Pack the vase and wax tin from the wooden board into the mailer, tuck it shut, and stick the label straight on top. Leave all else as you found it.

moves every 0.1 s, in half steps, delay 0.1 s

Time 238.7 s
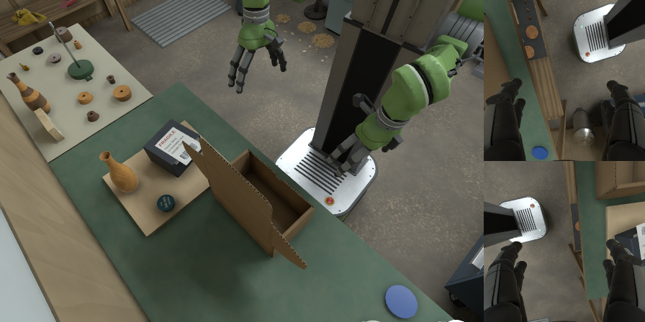C559 R506645400501599484419491442126t518426647i518574647m482574647r482426647e548616464 L565660344489599507587507548126t518574647i518426647m482426647r482574647e620620396

hold
B497504496
B490515487
R504498501 B481528476
L513498499 B476536470
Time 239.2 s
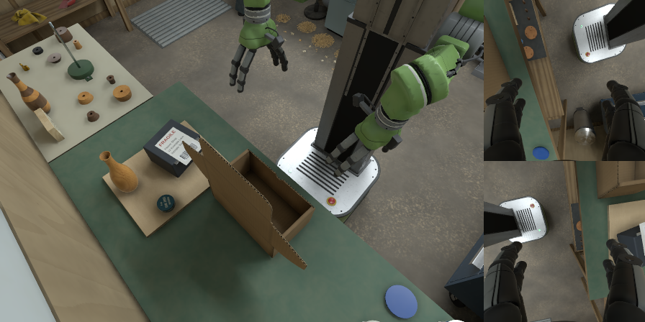C559 R507645402502599484417492444126t518426647i518574647m482574647r482426647e552616464 L566660345490599507589506546126t518574647i518426647m482426647r482574647e623620396

L519498499 B477534471
B483525478
B492512490
hold
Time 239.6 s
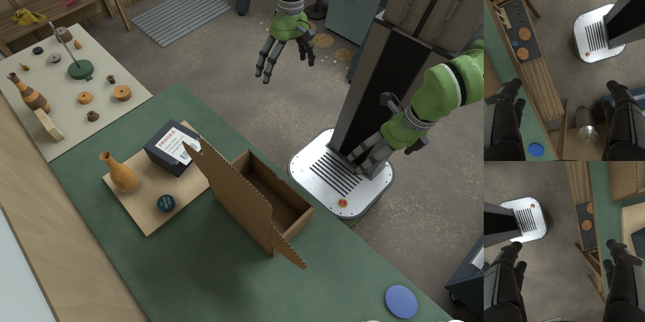C559 R525643405498599484414490450126t518426647i518574647m482574647r482426647e570616465 L579660344488599508592508539126t518574647i518426647m482426647r482574647e636620391

hold
hold
hold
hold
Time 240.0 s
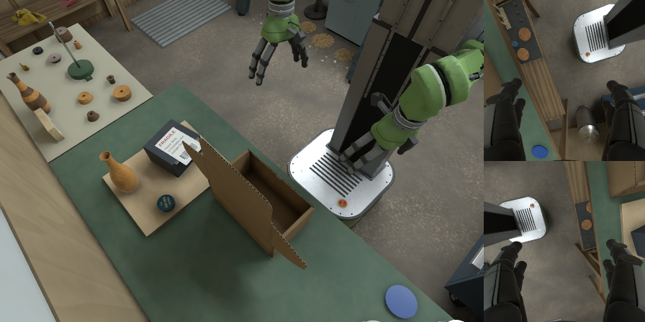C559 R520645406500599484414492450126t518426647i518574647m482574647r482426647e571616465 L574660344490599508592506539126t518574647i518426647m482426647r482574647e636620390

hold
hold
hold
hold
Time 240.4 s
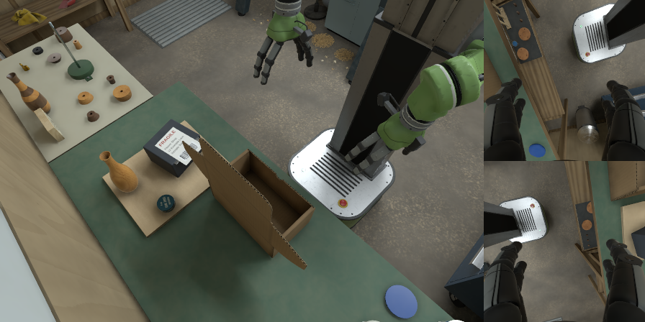C559 R523644405499599484414491450126t518426647i518574647m482574647r482426647e571616465 L577660344489599508592507539126t518574647i518426647m482426647r482574647e636620390

R475486491502488515500t500503500i500498500m500498500r500503500 L484486483488508499500t500497500i500503500m500503500r500497500
R460468481504474532500t500508500i500492500m500492500r500508500 L475470462475518499500t500492500i500509500m500509500r500491500
R443454468509460548500t500512500i500488500m500488500r500512500 L467454441461528498500t500488500i500512500m500512500r500488500
R429444457516450561500t500511500i500489500m500489500r500511500 L458444426451536497500t500489500i500511500m500511500r500489500
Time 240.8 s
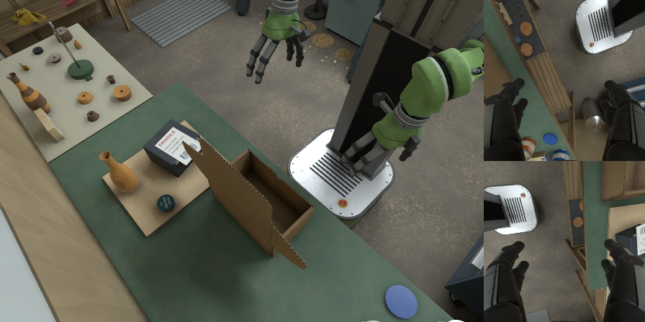C559 R515640402486598485423480439121t518432647i518568647m482568647r482432647e569616463 L572656338490599496595510529120t518568647i518432647m482432647r482568647e634620388

R422440453525446567500t500508500i500489500m500489500r500511500 L452438420444540491500t500492500i500511500m500511500r500489500
R420442453530446571500t500506500i500489500m500489500r500511500 L450436420442542486500t500494500i500511500m500511500r500489500
R420446453537448570500t500504500i500489500m500489500r500511500e489504472 L449436422439542481500t500495500i500511500m500511500r500489500
R424450454543452568500t500505500i500489500m500489500r500511500e492504477 L451436422438540477500t500495500i500511500m500511500r500489500
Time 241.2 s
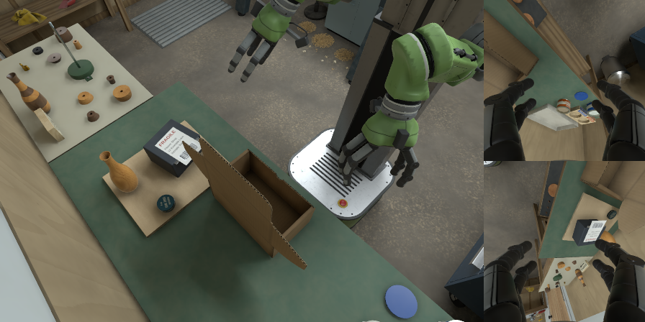C559 R497628392445583490468469411095t518443647i518554647m482554647r482446647e564616457 L562643319492591459600507495095t518557647i518446647m482446647r482554647e627618383

R429456456547456569500t500507500i500489500m500489500r500511500 L451436422436540470500t500493500i500511500m500511500r500489500
R434460455551460570500t500508500i500489500m500489500r500511500 L453438421433538463500t500492500i500511500m500511500r500489500
R436464453554464569500t500509500i500491500m500491500r500504500 L456440426429536456500t500491500i500512500m500512500r500488500e475504493
R439470456556466569500t500509500i500495500m500495500r500505500 L458440428427532451500t500491500i500512500m500512500r500488500
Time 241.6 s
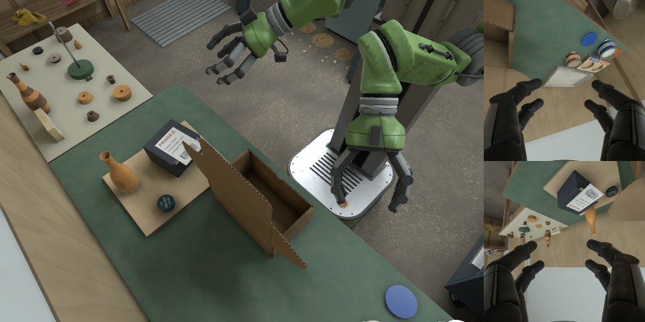C559 R480617382414550493508500400074t518451647i518541647m482541647r482459647e562618451 L551628301495564424592473471074t518549647i518459647m482459647r482541647e619619379

R441474459556466567500t500509500i500497500m500497500r500504500 L460444435427528449500t500491500i500512500m500512500r500488500
R443478459556464567500t500499500r500501500 L465448440425526448500t500491500i500512500m500512500r500488500
R447482460557460565500t500507499i500485497m500485497r500516497 L469450446428528447500t500489500i500506500m500506500r500494500
R449486461556456561500t500502500i500499500m500499500r500501500e502516521 L475454449430530445500t500488500i500505500m500505500r500495500
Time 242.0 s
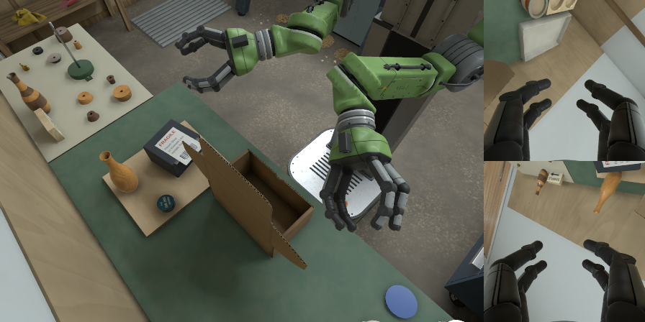C559 R466611372402509482520549415063t518458647i518537647m482537647r482462647e561623450 L542615286493519402566427481049t518537647i518473647m482473647r482527647e615621378

R452490464556452559500t500505500i500502500m500502500r500499500e499506518 L479456455430536445500i500501500m500501500r500499500
R456494465557448555500t500501500e493500510 L484460460434542445500t500492498i500515496m500515496r500485496
R458496465558448553500 L491464466439546444500t500497500i500501500m500501500r500499500
R460494466558448553500 L495466472443548443500t500495498i500506498m500506498r500494498
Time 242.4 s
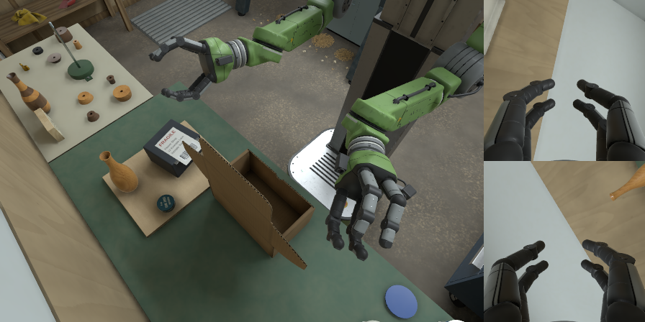C559 R455607361420484442512590457058t518463647i518536647m482536647r482464647e559624452 L536603275460476412524404516027t518525646i518482645m482482645r482518645e621627378

R462500467559448550500 L498472477450548441500t500499500i500494501m500494501r500506501
R463504467559450548500 L501474482453548439500
R468508466561450548500 L506474487453548437500t500501501i500495501m500495501
R468510464563452549500 L508470492454546435500
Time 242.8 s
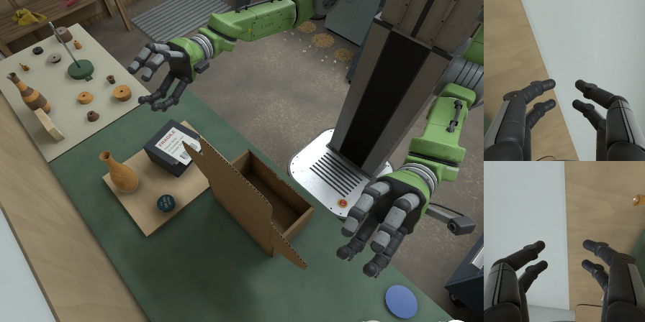C559 R449608353448490415488599495058t518463647i518537647m482537647r482463647e549617448 L534597272426474438496410543030t518524646i518478646m482478646r482522646e623632374

R470512465565456549500 L513472499455546431500
R475514462567460552500 L515474506453546431500
R482516462571462553500 L519476514453544431500
R486520461571464551500 L521478520453544431500
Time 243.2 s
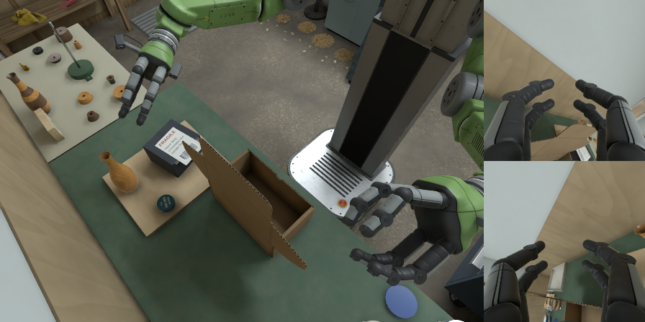C559 R443612343476520405448580530058t518463647i518537647m482537647r482463647e529608440 L535593273404501472477439576032t518524646i518476646m482476646r482524646e620628358

R490522460572466547500 L524482527455546431500
R495524459575466546500 L526484532457548430500
R499528460576464542500 L527488537461550431500
R502530461573464537500e457432409 L528492543464552434500
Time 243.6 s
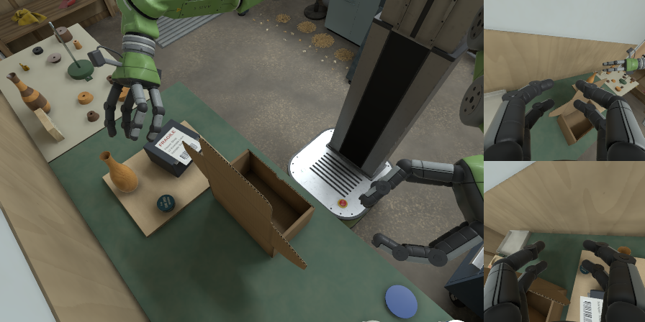C559 R441620334485562423416533543058t518463647i518537647m482537647r482463647e516593427 L539591280410544496486480597032t518524646i518476646m482476646r482524646e616613341

R503524468561468527500e469444419 L525494538472546444500e479442480
R504518478547474519500 L521494531478538459500
R505510491526486509500e488476459 L512496518488524476500e485450496
R504498499509496505500 L506496510e494472500
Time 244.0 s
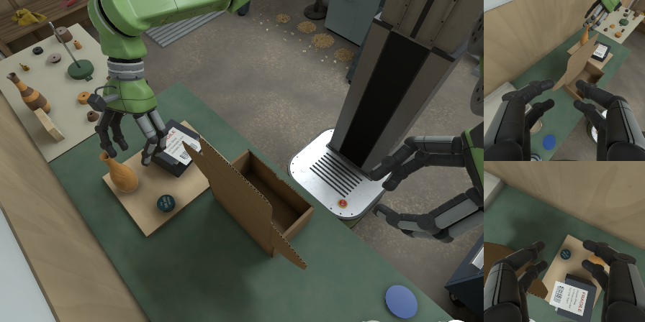C559 R441626328487586451404502529058t518463647i518537647m482537647r482463647e509580411 L544591287432573509513501599032t518524646i518476646m482476646r482524646e610598335

hold
L503496505501500498500
R503498503498500499500
hold
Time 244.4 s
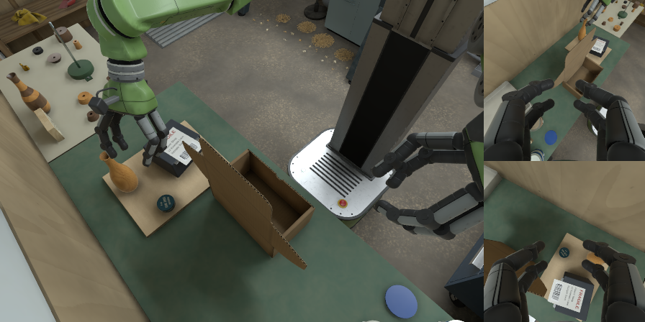C559 R442626329486587452404500529058t518463647i518537647m482537647r482463647e509580409 L545591287434575510515500599032t518524646i518476646m482476646r482524646e610594335

L499500502
hold
hold
L504496507
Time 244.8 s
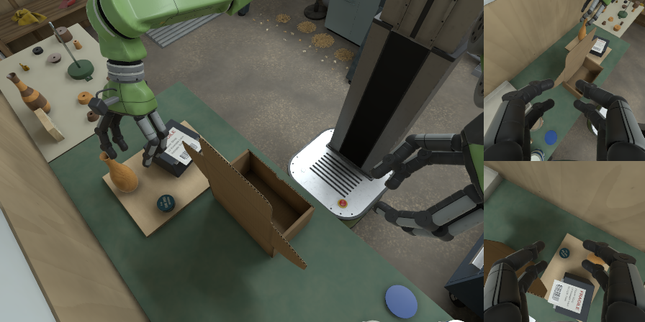C559 R442626328486587452404500528058t518463647i518537647m482537647r482463647e509580409 L545591287434575510515500599032t518524646i518476646m482476646r482524646e609594335

R504496507 L506496510
hold
R503498505
hold
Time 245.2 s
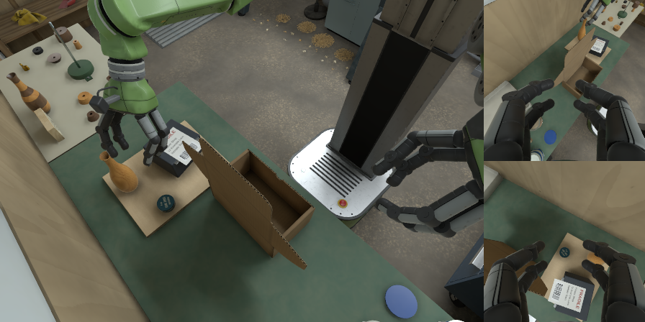C559 R442626329486587452404500528058t518463647i518537647m482537647r482463647e509580410 L545591288434575510515500599032t518524646i518476646m482476646r482524646e610594336

hold
R503502503 L501502502
R503510503e499508498 L501510504e497512497
R503522503e497522497 L501522504e497524497
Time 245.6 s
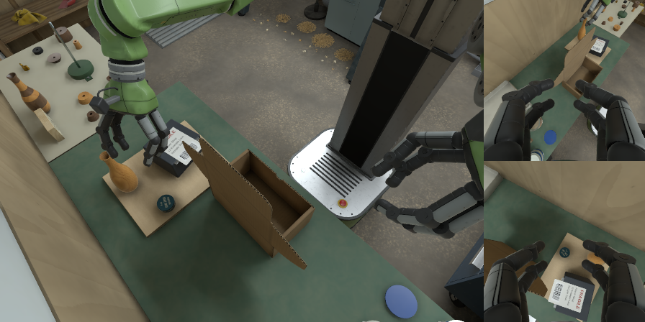C559 R442626329486587452404500528058t518463647i518537647m482537647r482463647e509580410 L545591288434575510515500599032t518524646i518476646m482476646r482524646e610594336

R501536504e497532497 L501536502e499536498
R501544502e497536497 L501544502e499542498
R501544502e497538497 L501544502e499544498
R501542502e497540497 L501542502e499542498
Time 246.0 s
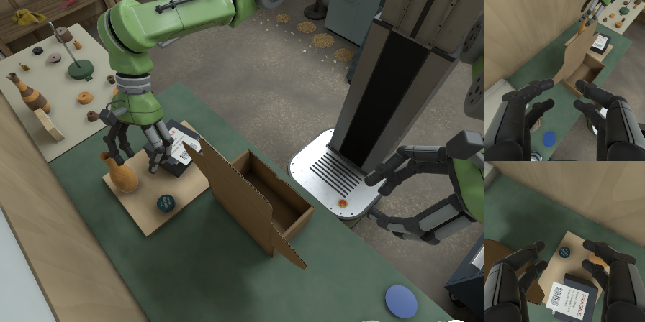C559 R442635329486587452404501528058t518463647i518537647m482537647r482463647e509587410 L545600288434575510515500599032t518524646i518476646m482476646r482524646e610602336

R503540505e497540497 L501540502e497540497
R503538505e499538498 L501538502e497540497
R501534504e497536497 L501534504e497538495
R501536502e497536497 L501534504e497538497
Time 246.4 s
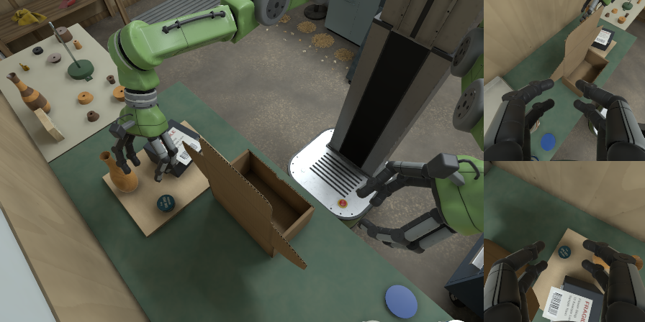C559 R442645329486587452404500528058t518463647i518537647m482537647r482463647e509599410 L545610288434575510515500599032t518524646i518476646m482476646r482524646e610613336

R501538502e497536497 L501538502e499540498
R503538503e499536498 L501538502e499540498
R503536503e499536498 L501536502e499538498
R501534502e497534497 L501532502e497536497
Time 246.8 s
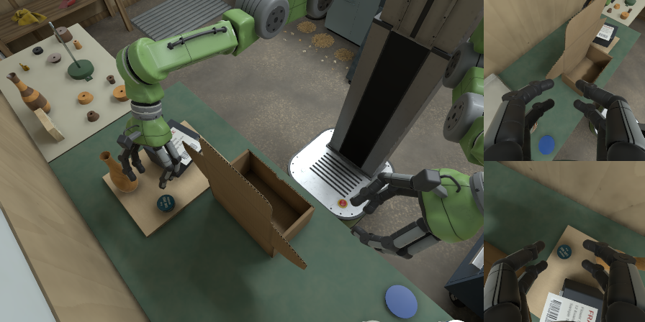C559 R442654329486587452404500528058t518463647i518537647m482537647r482463647e509607410 L545619288434575510515500599032t518524646i518476646m482476646r482524646e610622336

R501534502e497534497 L503534503e497538497
R501536504e497536497 L503538503e499540498
R503534505e497534497 L501534502e497536497
R501522502e497526497 L501522502e495528495
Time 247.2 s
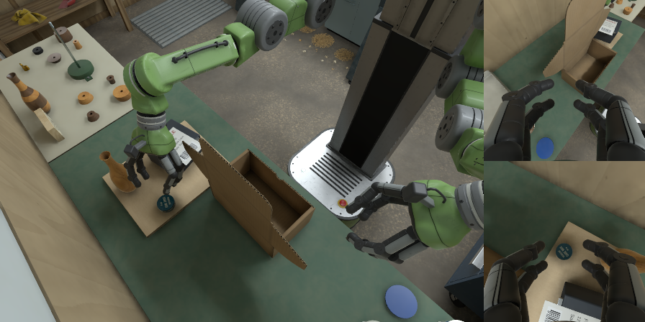C559 R442661329486587452404500528058t518463647i518537647m482537647r482463647e509613410 L545626288434575510515500599032t518524646i518476646m482476646r482524646e610628336

R501508502e497514497 L501508504e497514495
hold
L501498504
hold
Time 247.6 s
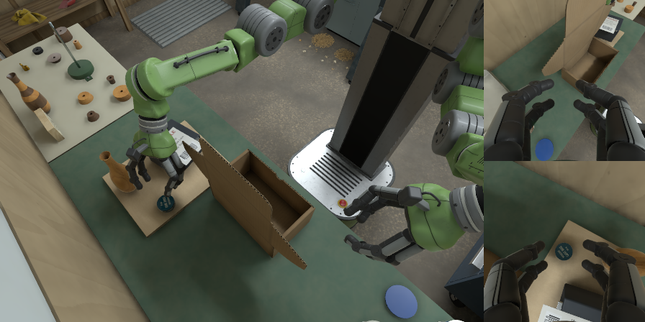C559 R442663329486587452404500528058t518463647i518537647m482537647r482463647e509617410 L545628288434575510515500599032t518524646i518476646m482476646r482524646e610631336

hold
R501520496500498500500
R499540489
R498550485500496500500
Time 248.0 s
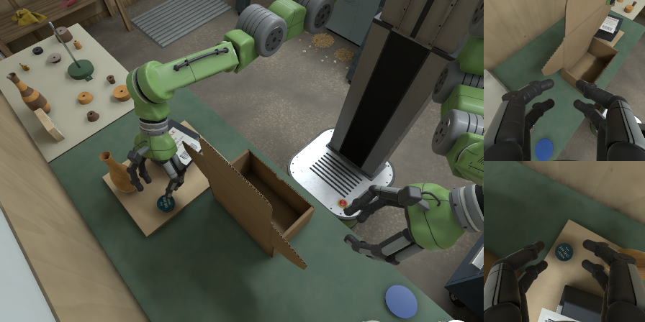C559 R442666328487587452404501528058t518463647i518537647m482537647r482463647e509618409 L545628288434575510515500599032t518524646i518476646m482476646r482524646e610631336

R498550483499496502500
R499548487
R500540492
R499534496
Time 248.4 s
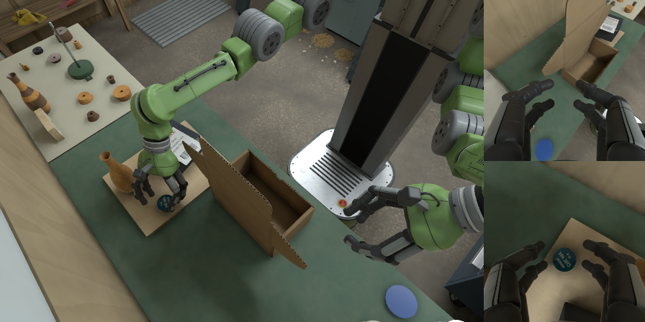C559 R441677324487587452403500526058t518463647i518537647m482537647r482463647e507618407 L545628288434575510515500599032t518524646i518476646m482476646r482524646e610631336

R501528498
R502516501
hold
hold
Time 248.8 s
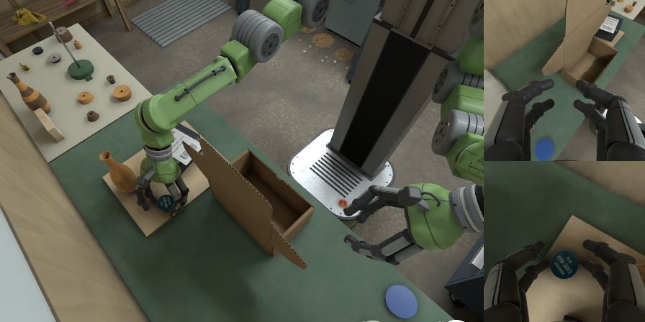C559 R441682323487587452403500526058t518463647i518537647m482537647r482463647e506618405 L545628288434575510515500599032t518524646i518476646m482476646r482524646e610631336

Rt500503500i500497500m500497500r500503500
Rt500505500i500495500m500495500r500505500
Rt500505500
Rt500505500i500495500m500495500r500505500
Rt500505500i500495500m500495500r500505500
Rt500501500i500499500m500499500r500501500
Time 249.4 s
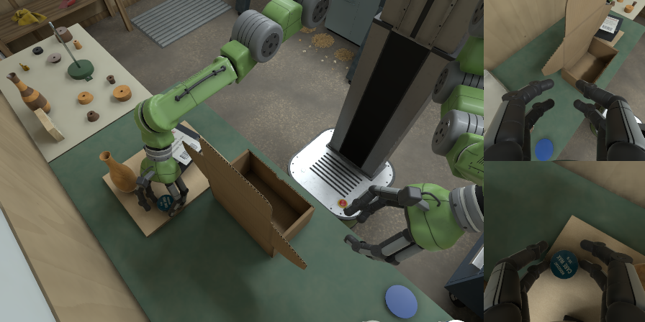C559 R441682323487587452403500526048t518468647i518532647m482532647r482467647e506618405 L545628288434575510515500599032t518524646i518476646m482476646r482524646e610631336

Rt500508498i500488497m500488497r500513497
Rt500516495i500477493m500477493r500524493
R503494503t500519493i500473490m500472490r500529490
R504474507t500495502i500507503m500499501r500501501
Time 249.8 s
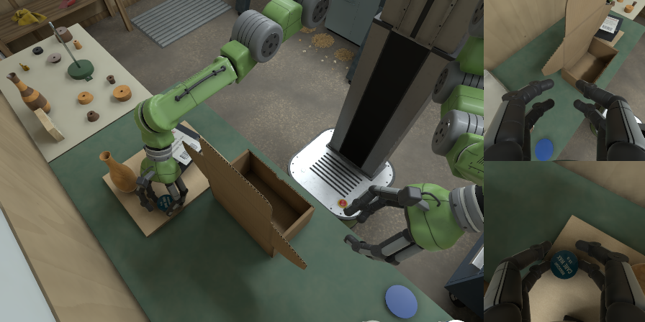C559 R441682323487587452403500526027t518477645i518521644m482529646r482471646e506618405 L545628288434575510515500599032t518524646i518476646m482476646r482524646e610631336

R505450512i500517506r500501501
R507428521i500519506
R509412527t500495501
R512400532498498499500r500503499
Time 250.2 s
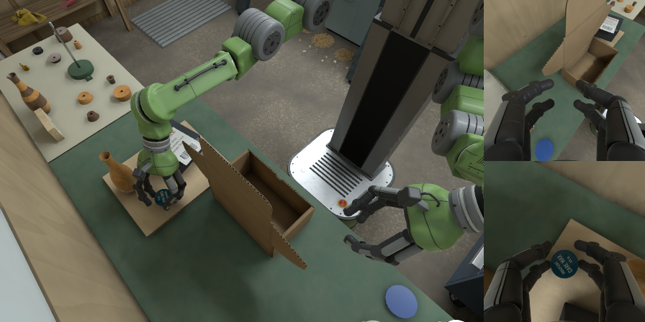C559 R441673325487587452403500526036t518474647i518525646m482530647r482470647e508618407 L545628288434575510515500599032t518524646i518476646m482476646r482524646e610631336

R514392533498496501500m500497499r500504499
R516386533498496501500m500496499
R520386533498496501500r500504499e502468515
R529388531496494501500m500495499e508468517 Le497504497
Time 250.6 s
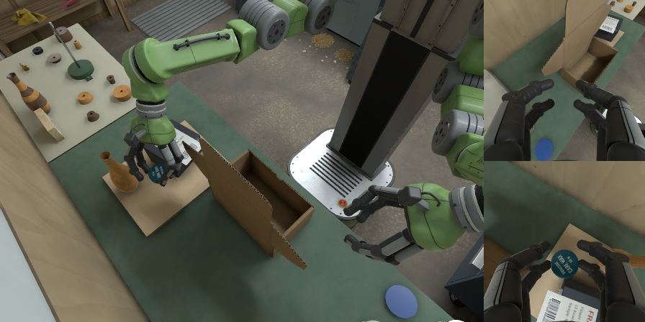C559 R444650331486585450403499525040t518472647i518528646m482530647r482470647e510613412 L545628288434575510515500599032t518524646i518476646m482476646r482524646e610631336

R537392531494494500500r500505499e512466518 Le497504497
R552396529494492500500
R565404526492492500500m500494499
R581418520490488499500
